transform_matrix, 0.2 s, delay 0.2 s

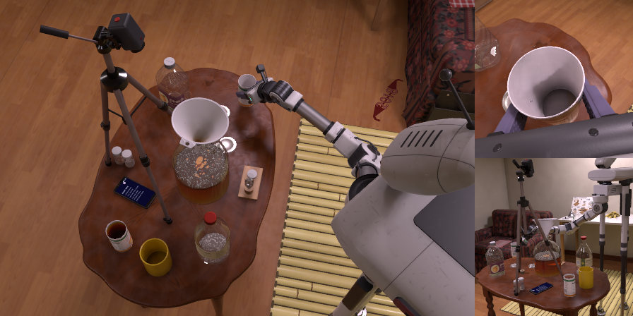R 933 -193 104, 77 3 -64, 4 -100 1, 64. Base. Camera 45 622 1639, 38 -33 -86, -65 -76 0
matrix: 0.641 0.039 0.767 0.933 0.029 -0.999 0.026 -0.193 0.767 0.005 -0.642 0.104; gripper: 0.064
base: 0.000 0.000 0.000

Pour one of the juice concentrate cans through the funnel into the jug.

matrix: 0.633 0.017 0.774 0.936 0.022 -1.000 0.005 -0.194 0.774 0.014 -0.633 0.068; gripper: 0.054
